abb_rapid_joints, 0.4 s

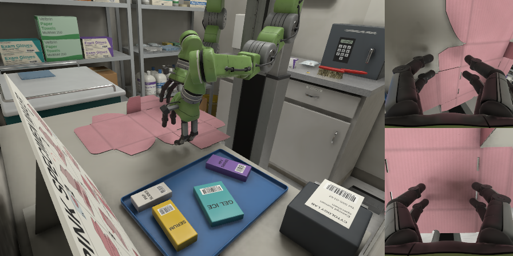R joints -31 -20 33 98 132 115 -99, 434 -35 917, 34 0 -94, 0 -100 0, 89, tips 18 -53 147, 18 53 147, -18 52 147, -18 -53 147. L joints 10 13 35 50 161 126 -140, 572 178 923, 1 -42 -91, 0 -91 42, 59, tips 18 38 147, 18 -38 146, -18 -37 146, -18 38 146. Torso joints 807. Base. Camera 968 709 1279, -59 -67 -46, -77 64 5
T_ROB_R: MoveAbsJ [-31.3,-20.1,32.6,98.4,131.8,114.7,-99.1], vmax, fine, tool0;
T_ROB_R: g_MoveTo 89.3;
T_ROB_R: Set_thumb [18.4,-52.8,146.5];
T_ROB_R: Set_index [18.4,52.5,146.8];
T_ROB_R: Set_middle [-18.4,52.5,146.5];
T_ROB_R: Set_ring [-18.4,-52.9,146.9];
T_ROB_L: MoveAbsJ [10.0,13.4,34.8,49.9,160.7,126.1,-140.3], vmax, fine, tool0;
T_ROB_L: g_MoveTo 59.5;
T_ROB_L: Set_thumb [18.4,37.9,146.7];
T_ROB_L: Set_index [18.4,-37.6,146.4];
T_ROB_L: Set_middle [-18.4,-37.4,146.4];
T_ROB_L: Set_ring [-18.4,37.9,146.3];
Set_torso [807.2];
Set_base [0.0,0.0,0.0];

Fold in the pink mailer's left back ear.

T_ROB_R: MoveAbsJ [-31.3,-20.3,32.7,98.6,131.8,114.8,-99.1], vmax, fine, tool0;
T_ROB_R: g_MoveTo 90.0;
T_ROB_R: Set_thumb [18.4,-53.0,146.5];
T_ROB_R: Set_index [18.4,53.5,146.6];
T_ROB_R: Set_middle [-18.4,52.8,146.5];
T_ROB_R: Set_ring [-18.4,-53.2,146.9];
T_ROB_L: MoveAbsJ [9.9,13.6,34.7,49.8,160.8,125.9,-140.1], vmax, fine, tool0;
T_ROB_L: g_MoveTo 59.6;
T_ROB_L: Set_thumb [18.4,38.0,146.7];
T_ROB_L: Set_index [18.4,-37.7,146.5];
T_ROB_L: Set_middle [-18.4,-37.5,146.7];
T_ROB_L: Set_ring [-18.4,38.9,146.5];
Set_base [-0.1,0.0,0.0];
